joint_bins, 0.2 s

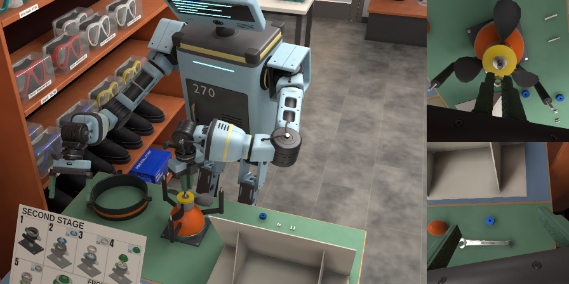R joints 59 18 -25 71 -145 77 -4, 671 -217 195, 55 22 -81, 38 -93 0, 110. L joints 84 26 -78 99 77 -97 139, 442 93 201, 0 -1 -100, -93 37 0, 12. Torso joints 512. Base. Camera 1529 845 1259, -71 -43 -56, -51 86 -1

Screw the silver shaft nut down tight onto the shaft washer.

128 128 128 128 128 128 128 255 128 128 128 128 128 128 129 0 128 128 128 128
